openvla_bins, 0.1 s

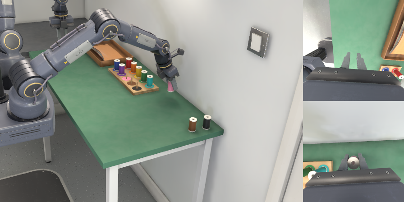R 98 -70 1738, 29 72 63, 51 44 -74, 28. L -457 -313 1935, -6 88 48, 88 -18 44, 20. Base. Camera 1617, 6 -87 -48

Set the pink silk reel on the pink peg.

122 119 129 128 125 127 53 128 128 128 128 128 128 46 128 128 128
